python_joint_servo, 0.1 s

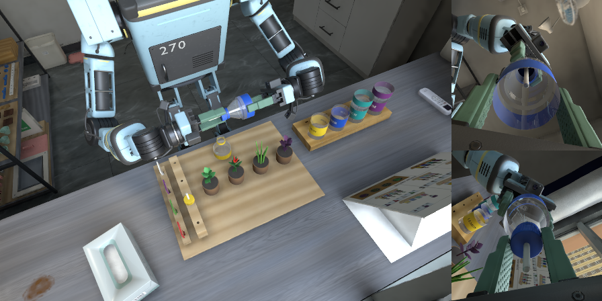R joints 51 25 -27 105 111 -59 48, 468 -26 290, 0 100 1, 24 -1 97, 32. L joints 50 25 -21 105 110 -65 -91, 469 55 289, 0 -100 -2, 81 -1 59, 61. Torso joints 454. Base. Camera 960 -186 841, -56 18 -81, 40 91 -7
right.servo_j([0.897, 0.435, -0.468, 1.830, 1.940, -1.036, 0.832])
right.gripper.move(0.032)
left.servo_j([0.867, 0.440, -0.367, 1.837, 1.916, -1.143, -1.587])
left.gripper.move(0.061)
torso.move(0.454)
base.move(0.000, 0.000, 0.000)

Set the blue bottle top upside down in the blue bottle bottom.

right.servo_j([0.898, 0.435, -0.469, 1.831, 1.940, -1.036, 0.835])
right.gripper.move(0.056)
left.servo_j([0.867, 0.440, -0.367, 1.837, 1.915, -1.142, -1.588])
left.gripper.move(0.058)
